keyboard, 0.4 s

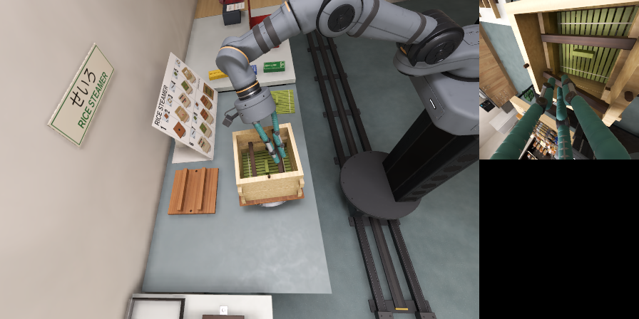R 23 578 350, 30 83 -47, -65 54 53, 17. Base. Camera 813, -13 85 51, 99 16 0

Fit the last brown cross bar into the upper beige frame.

> a1 f16 w3 k11 l1 x9
